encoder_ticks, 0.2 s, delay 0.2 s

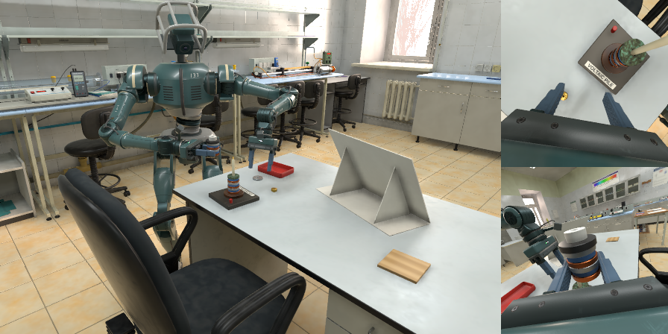R joints 52 17 -71 82 -37 7 -89, 552 133 208, 42 91 0, 91 -42 0, 45. L joints 70 63 -79 98 80 -69 1, 505 315 119, 23 -14 -96, -55 -83 -1, 72. Torso joints 373. Base. Camera 1824 99 618, -93 12 -35, 13 99 0
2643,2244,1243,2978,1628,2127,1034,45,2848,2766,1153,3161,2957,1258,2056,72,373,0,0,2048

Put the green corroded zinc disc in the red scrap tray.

2629,2285,1264,3000,1629,2155,1033,36,2813,2788,1198,3252,2958,1401,2042,72,373,0,0,2048
